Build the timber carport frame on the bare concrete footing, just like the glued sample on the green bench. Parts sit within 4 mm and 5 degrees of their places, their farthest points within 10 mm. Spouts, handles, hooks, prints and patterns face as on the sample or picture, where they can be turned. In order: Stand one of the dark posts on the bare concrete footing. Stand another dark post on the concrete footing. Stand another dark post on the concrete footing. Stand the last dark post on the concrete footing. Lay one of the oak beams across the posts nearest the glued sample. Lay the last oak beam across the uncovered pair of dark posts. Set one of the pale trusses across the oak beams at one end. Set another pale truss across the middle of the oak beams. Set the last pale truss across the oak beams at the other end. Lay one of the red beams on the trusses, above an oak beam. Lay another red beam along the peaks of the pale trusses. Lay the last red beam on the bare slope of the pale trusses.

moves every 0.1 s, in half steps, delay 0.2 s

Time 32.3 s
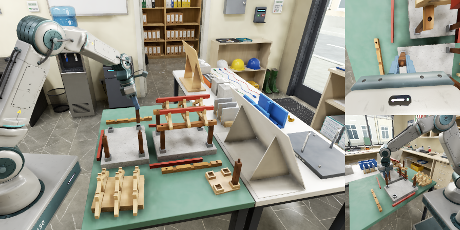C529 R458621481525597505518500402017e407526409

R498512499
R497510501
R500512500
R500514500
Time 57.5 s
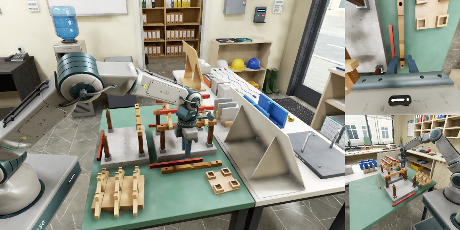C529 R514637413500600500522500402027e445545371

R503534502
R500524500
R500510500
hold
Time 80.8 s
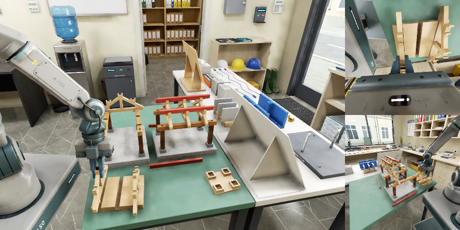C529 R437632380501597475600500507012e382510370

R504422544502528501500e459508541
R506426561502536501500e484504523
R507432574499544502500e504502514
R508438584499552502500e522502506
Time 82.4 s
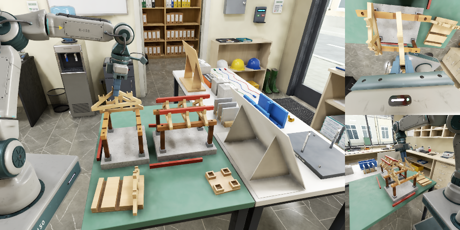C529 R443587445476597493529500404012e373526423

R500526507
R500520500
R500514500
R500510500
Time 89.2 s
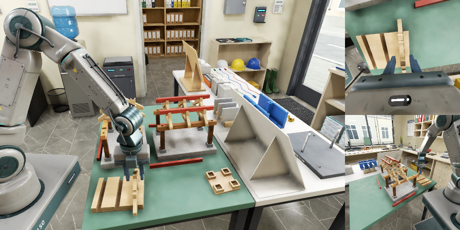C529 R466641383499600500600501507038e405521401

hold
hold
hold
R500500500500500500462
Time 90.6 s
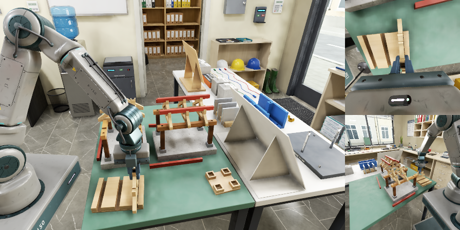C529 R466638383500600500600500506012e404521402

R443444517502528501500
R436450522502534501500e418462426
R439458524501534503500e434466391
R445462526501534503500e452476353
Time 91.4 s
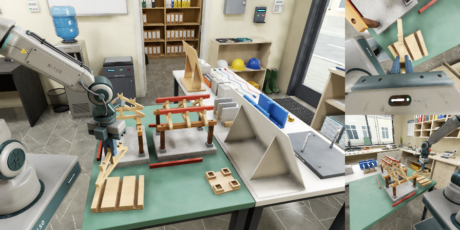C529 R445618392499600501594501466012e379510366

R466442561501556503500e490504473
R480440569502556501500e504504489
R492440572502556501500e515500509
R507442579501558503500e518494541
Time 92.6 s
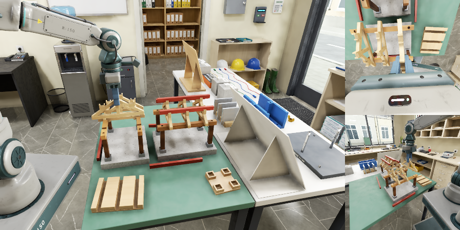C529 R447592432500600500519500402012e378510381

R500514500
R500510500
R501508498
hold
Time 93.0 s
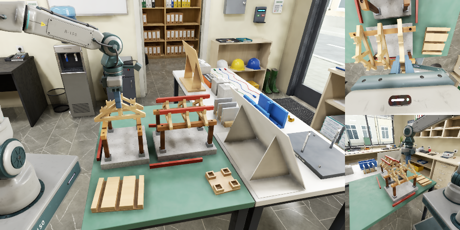C529 R448595433501600501517500402012e377511385

hold
R500500500
hold
R500502500
R498508499
R498516499
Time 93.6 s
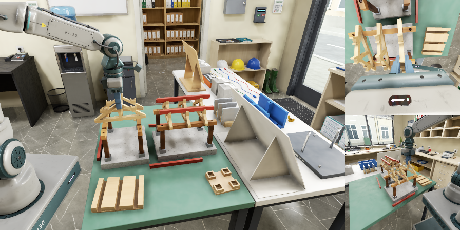C529 R448596433501600500517500402012e377511386

R501522498
R501522498
R500518500
R500510500
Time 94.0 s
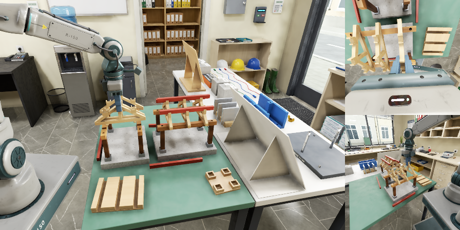C529 R448599433501600500518500402012e377511387

R500508500e504500500
R500510500e504500500
R500510500
R499510502
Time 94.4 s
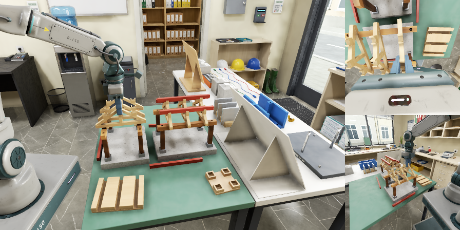C529 R448603433500600500517500402012e378511389

R498510499
R498510499
R500506500
hold
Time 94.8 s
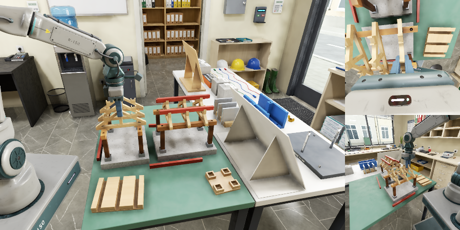C529 R448605433500600500518500402012e378512390

hold
hold
R500498500500500500526
hold
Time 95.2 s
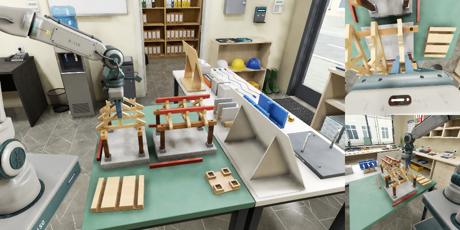C529 R448606433500600500517500402012e378512391

hold
hold
hold
hold
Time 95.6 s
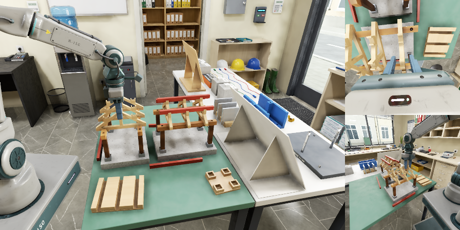C529 R448606433500600500518500402038e378512391

R501484498
R501464498
R504448493
R513440487501500498500
R526454480504502498500
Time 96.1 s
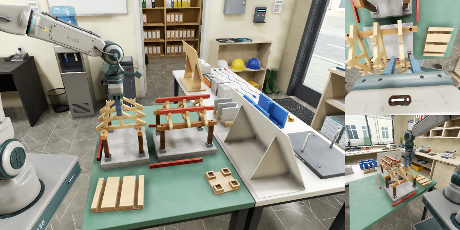C529 R448600433500600500518500402038e378511389

R537476473506502494500
R550508467505500491500
R562534462505500491500e514506527
R574556465506502490500
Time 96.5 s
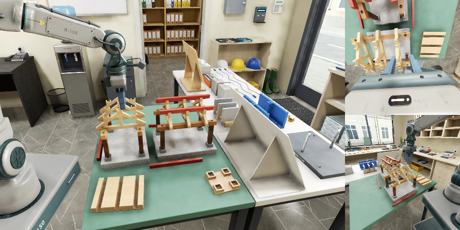C529 R454592428504600504517503401038e378510383

R581570469509502489500
R584576475509500489500
R587576482507500488490e563532563
R587580491507502488500e569540564
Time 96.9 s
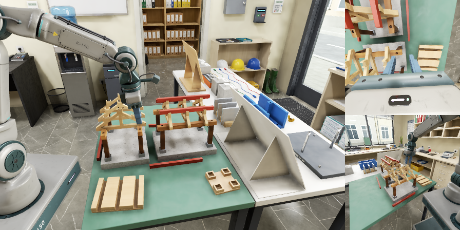C529 R470605421511599509516507402038e383513394

R580584498507502488500e571546565
R569590506506500490500e569554569
R556594508505500491500e562562567
R541592506504500493500e552562561
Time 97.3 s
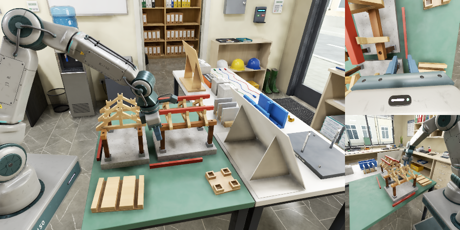C529 R488623419518597514516511402028e398522408

R525584505e543554549
R511564504e529544538
R505546503501500498500e517534531
R502530501e509522519
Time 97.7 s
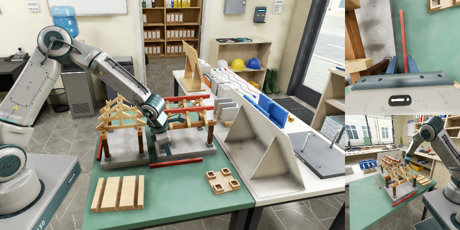C529 R496642420521596516517513402028e410535421

R500520500e507510509
Re503504502
hold
R500500500
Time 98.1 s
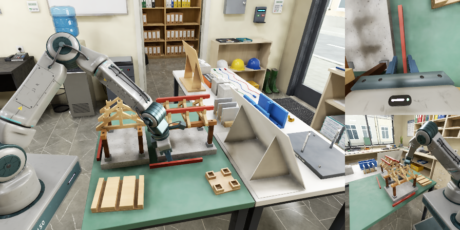C529 R496649420522596517517513402028e413540425

hold
R500502500
R500508500
R500514500500498500500
R500522500
R500526500e510518515
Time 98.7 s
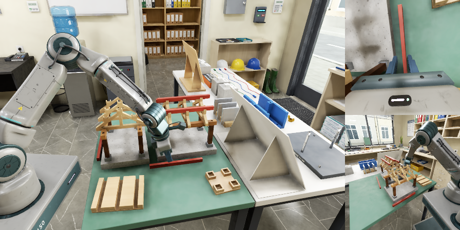C529 R496649420522596517517513402028e414541426

R500524500e507522520
R500520500e504520516
R500512500e504512509
hold
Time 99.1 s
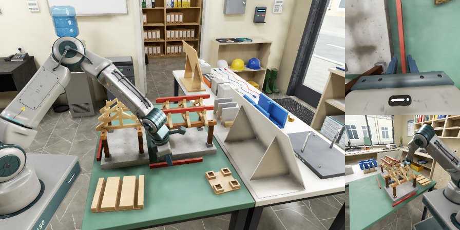C529 R496654420522596517518513402028e416544428

R500500500
hold
R501500498500500500472
R500500500
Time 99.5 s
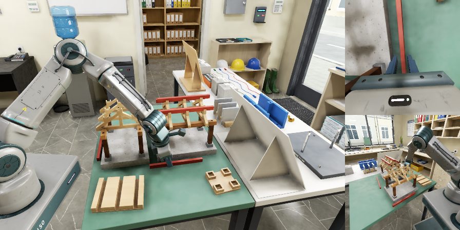C529 R496656420522596517518513402028e416545429

hold
hold
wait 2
R500488500
R500472500
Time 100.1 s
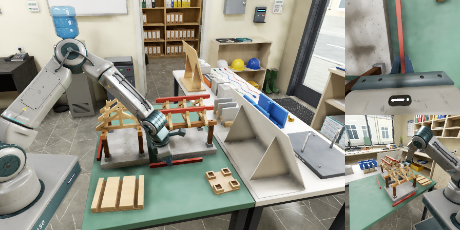C529 R496656420522596517518513402011e416545429

R501446498
R498426499
R498404499
R498388499
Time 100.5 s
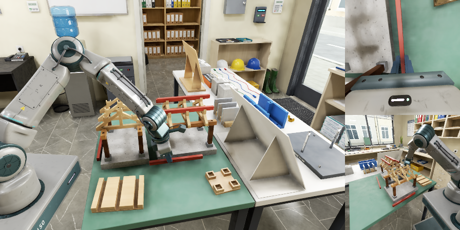C529 R496650420522596517518513402011e413543429

R500380500
R498380499500498500500
R491386499500492500500
R483392501500484500500
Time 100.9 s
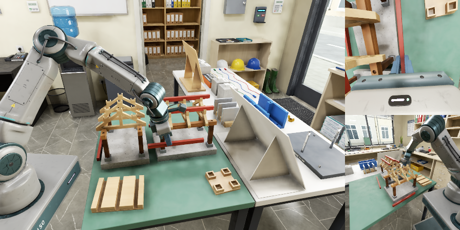C529 R496627420522596517518513402011e404534425

R474400505498476499500
R465410507497466501500
R454424510496458500500
R450436514497452498500e462462443
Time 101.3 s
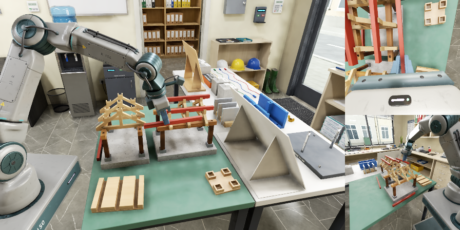C529 R493603421521596519529512405011e395526418

R447452520497446498500
R446464524497442498500
R449476528497442498500
R449484530497442498500
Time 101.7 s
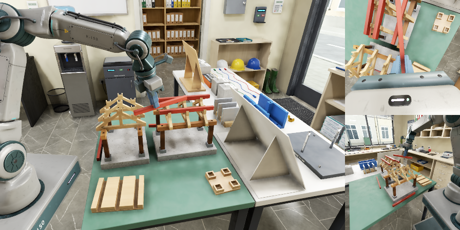C529 R482588424514596522560509421011e387518406

R452490534498442496500
R456494539499442497500
R458498543499442497500
R462504545498442496500
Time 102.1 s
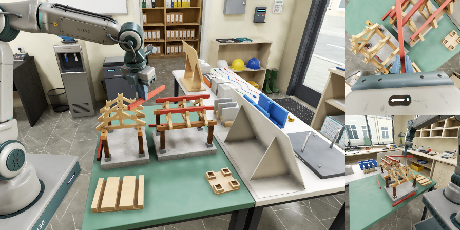C529 R471584430506597524589506454011e382514398

R464514546500446496500
R469524544500450496500
R479536536499462497500e508506514
R487544525501474498500
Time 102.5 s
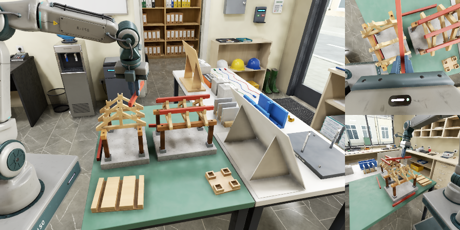C529 R463585440498597524600504495011e381514398

R495540513501486498500
R497530505
R499522502
R501516498500500500500
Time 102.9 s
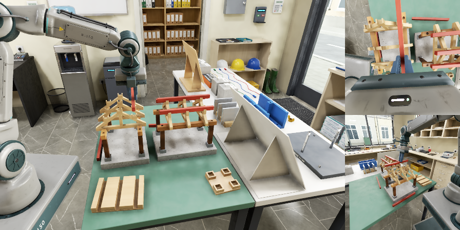C529 R459594446494597524598502517011e383515401

R501512498
R500510500
hold
hold
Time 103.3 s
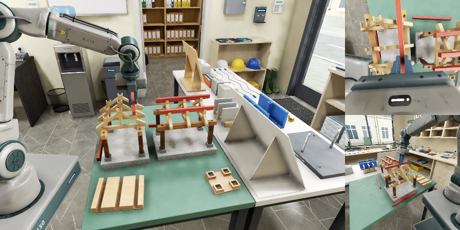C529 R459598446494597524598502518011e383516403

hold
R500504500
R499510502
R499512502
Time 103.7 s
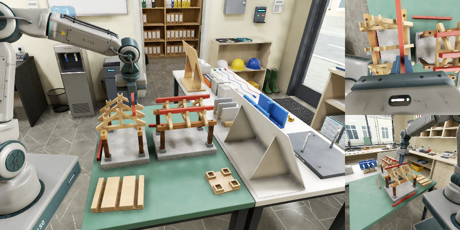C529 R459599446494597524598502517011e383516403

R499512502
R500510500
R500508500
R501508498
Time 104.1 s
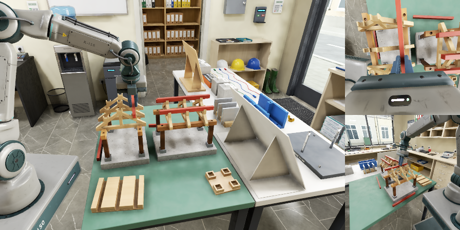C529 R459601447494597524598502518011e384517404

R501510498
R500508500
R500506500
R498504499
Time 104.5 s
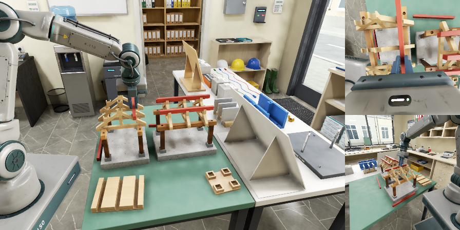C529 R459603446494597524598502517011e384517405

hold
hold
R500504500500500500527
hold
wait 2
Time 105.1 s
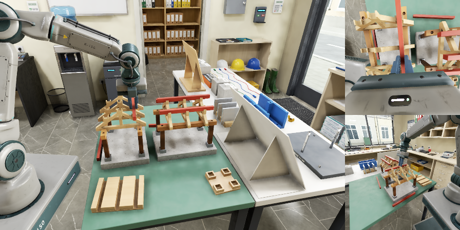C529 R459603446494597524598501517013e384517405

hold
hold
R500482500
R499464502500498500500
R502450508497492501500
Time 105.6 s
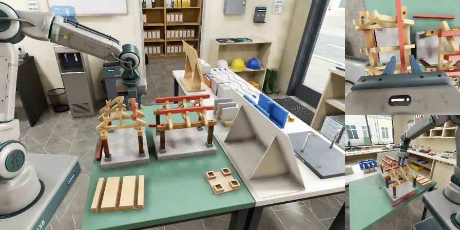C529 R459604446494597524598502517038e384517405

R508448518497484501500
R516462532496474500500
R523482544495464497500
R527506556493454496500e534540569
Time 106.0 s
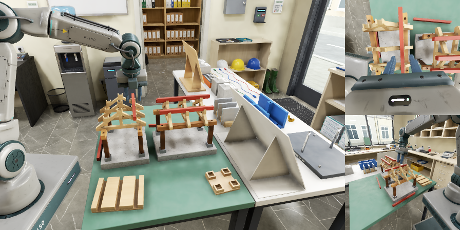C529 R460594448493597522597502523038e384517405

R531524565491448495500e535556586
R534536569492446493500e538564585
R534544569492444493500e538568578
R535552567495444492500e538570569
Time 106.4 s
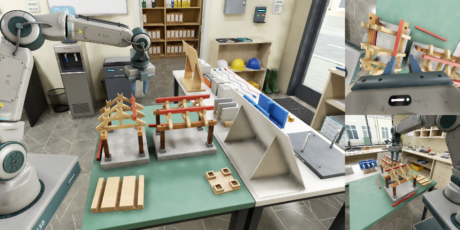C529 R466594460489598514585502553038e391526419

R536558568495444492500e536574565
R536564568496444491500e535576558
R535570570497444489500
R534578569497446489500
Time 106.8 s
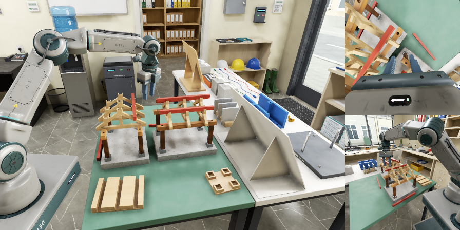C529 R474605475490599505555502583038e399541435

R535584563499450490500e534582541
R528590554500458493500
R523590544500466493500
R517586531501476494500
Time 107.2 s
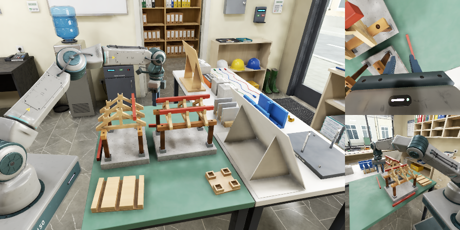C529 R481622489496600499517502598038e408558445

R511582521502484497500
R506566513501492498500
R504546505501496498500
R502530501
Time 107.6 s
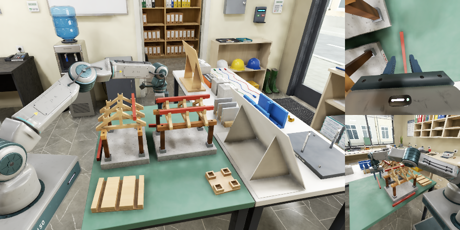C529 R485642496499600499498501600038e412571449

R500518500
R499510502
hold
hold
